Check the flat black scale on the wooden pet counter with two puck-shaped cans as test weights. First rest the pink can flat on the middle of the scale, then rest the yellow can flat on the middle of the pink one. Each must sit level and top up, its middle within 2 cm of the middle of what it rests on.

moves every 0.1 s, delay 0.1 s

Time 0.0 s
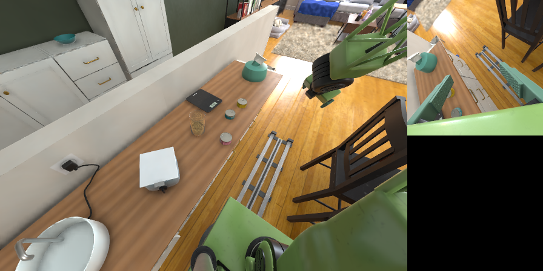C553 R622594378551571550547526416104e568463272

hold
B499500504
B496500515
B492500529
B488500544
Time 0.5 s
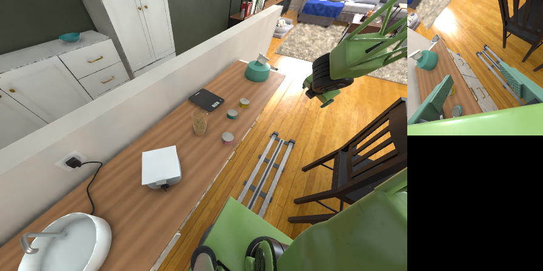C553 R622594378550571550547526416104e569464273

B485501556
B483502565
B482502570
B481503573
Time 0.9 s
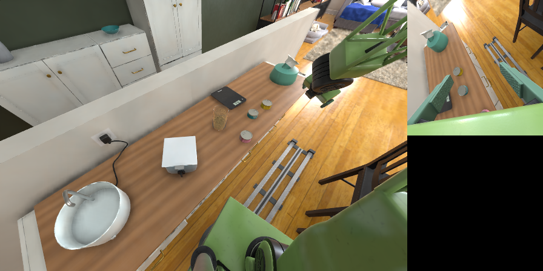C553 R622594378551571550547525416104e570463273

B481505573
B482505570
B484505563
B488506553
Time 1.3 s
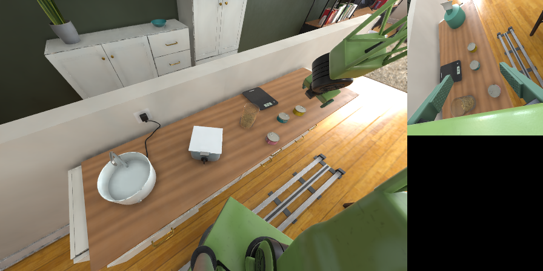C553 R622594378551570550547525416104e570464273

B491505541
B494503528
B497501513
hold
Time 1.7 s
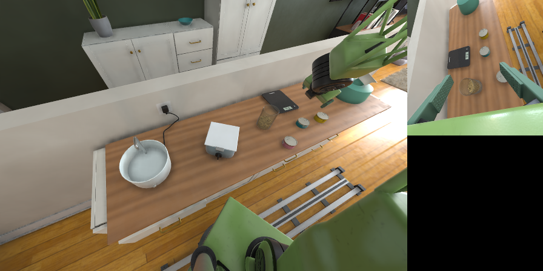C553 R622594378551570550547525416104e568464273

hold
hold
hold
hold
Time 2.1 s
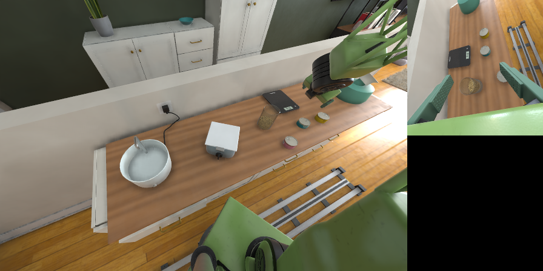C553 R622594378551571550547526416104e568464273

hold
R502514498498499500500
R505530496497498500500
R507543496495498501500
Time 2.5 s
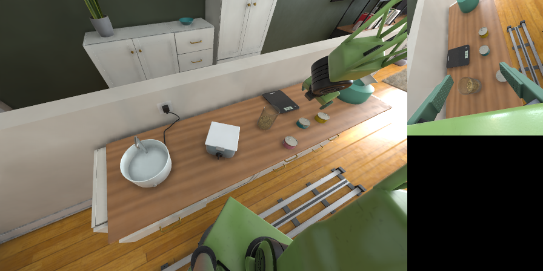C553 R623598378550571549548524416104e569464274

R507549494493497501500
R508552494491496501500
R509554493491496501500
R508554492491496501500
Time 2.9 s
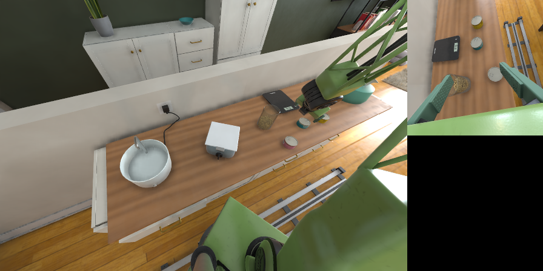C553 R626619375547577543552516416104e576470290

R507554493490496501500
R508553493490496501500
R509552493492496501500
R508550493493497501500
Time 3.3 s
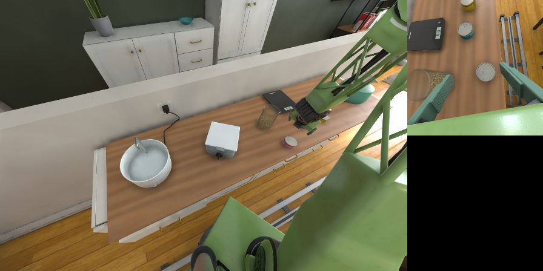C553 R630642372543583535557505418104e586480309

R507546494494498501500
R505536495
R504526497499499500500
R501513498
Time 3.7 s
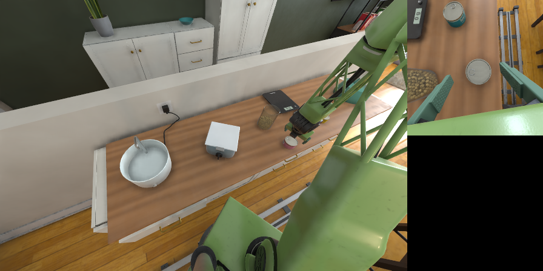C553 R633660370541586531559500419104e595492325

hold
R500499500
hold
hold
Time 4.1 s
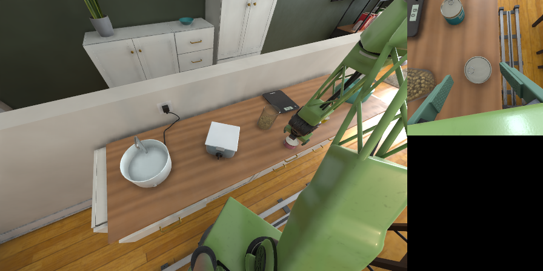C553 R633662370541586531560500420104e597495328

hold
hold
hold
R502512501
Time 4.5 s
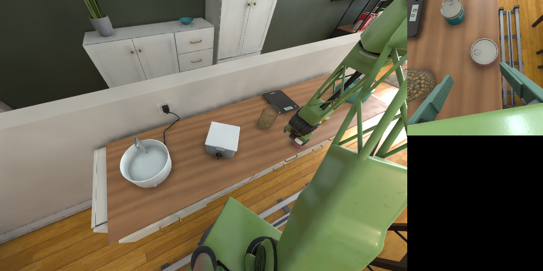C553 R633662370541586531560500420104e597495328

R504524502
R506530504
R505526503500500500488
R504520503
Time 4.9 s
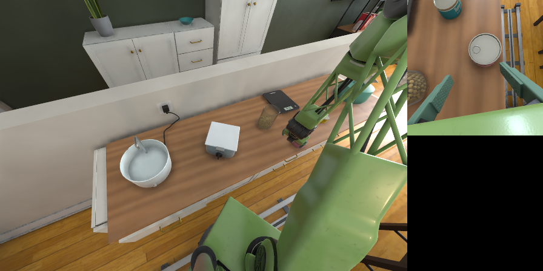C553 R635672371541586531560500420104e601502335

R503515502
R502507500
hold
hold
